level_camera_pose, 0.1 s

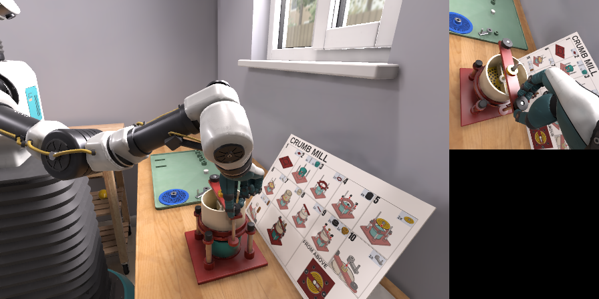R 23 300 438, 0 100 0, 33 0 94, 25, tips 15 27 125, 24 67 126, 6 68 125, -10 40 66, -22 39 59. Base. Camera 490, 0 36 93, 100 -1 0
R506575359500600500533500594025t500500500i500500500m500500500r500500500l500500500 B500500500

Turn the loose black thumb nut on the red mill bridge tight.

R506575359500600500538500593018t500507498i499497499m500498499l501501500
